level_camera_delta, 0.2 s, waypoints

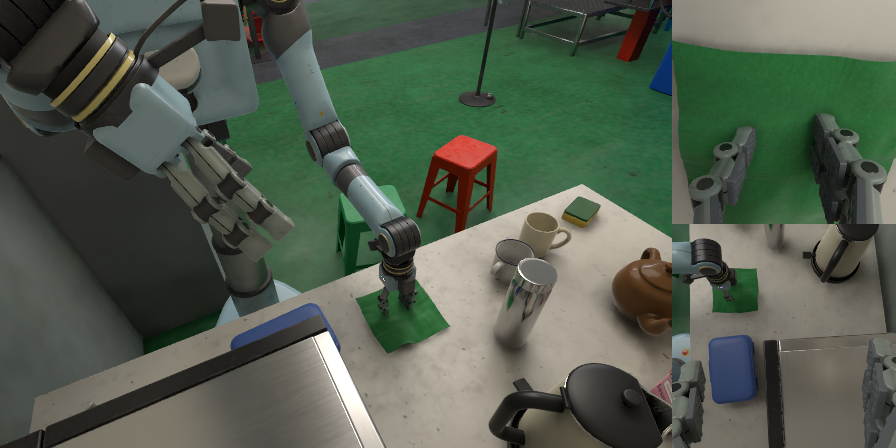R -90 225 284, 51 85 15, 37 -6 -93, 104. L 90 758 536, 0 100 0, 90 0 43, 44. Camera 768, -5 67 74, 100 7 0

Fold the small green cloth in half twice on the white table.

R501500500500500500499 L500503501500500500490
